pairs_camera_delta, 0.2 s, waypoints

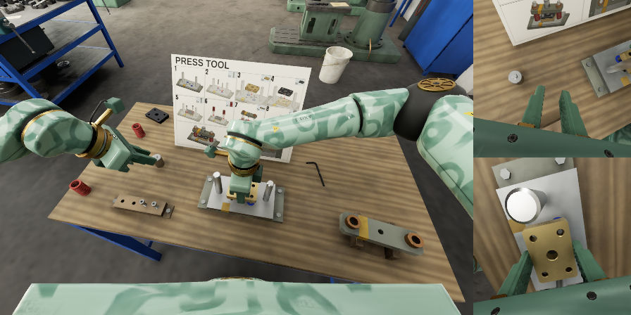R 18 90 536, 1 59 81, 18 -80 58, 56. L -232 -1 496, 36 22 91, 70 58 -42, 22. Base. Head 0 54. Camera 551, 0 -59 -81

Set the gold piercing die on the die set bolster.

R: position x=+0 y=+2 z=+2 grip=-10 | L: position x=+0 y=+0 z=+0 rotation rx=+0.0 ry=+0.0 rz=+0.1 | base forward=+0 left=+0 turn_left=+0.0
